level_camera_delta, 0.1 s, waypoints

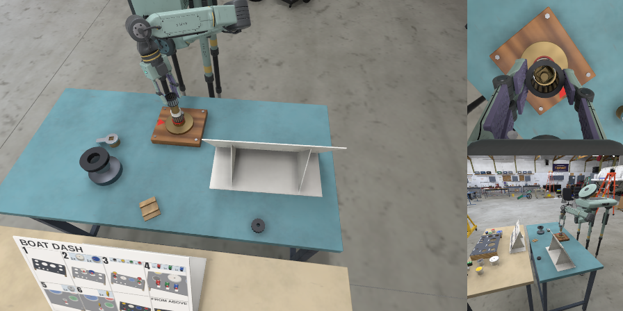R -257 664 682, 20 96 -21, -70 -2 -71, 44. Base. Camera 858, -2 85 53, 100 3 0

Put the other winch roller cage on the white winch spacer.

R500542500500499500494 B500500500
